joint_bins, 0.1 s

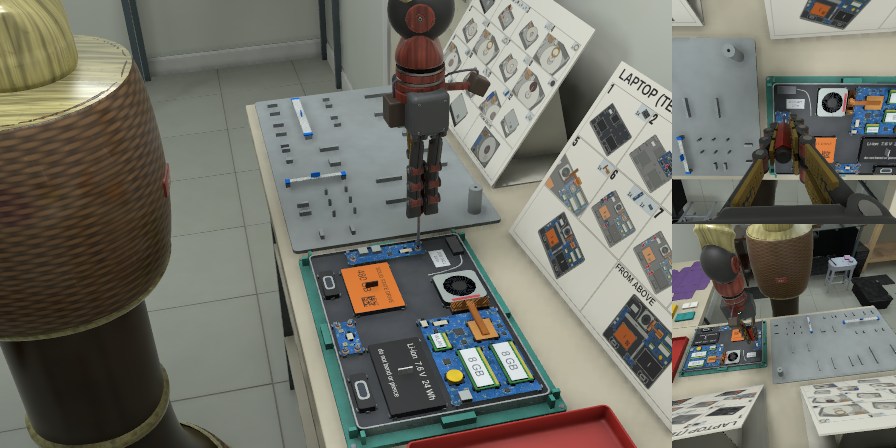R joints 12 25 43 85 1 26 160, 570 -110 959, 1 0 -100, 14 -99 0, 16. Torso joints 409. Camera 384 -1005 1539, 6 82 -56, 99 -10 -5

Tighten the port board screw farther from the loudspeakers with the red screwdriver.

128 127 128 129 128 127 97 0 128
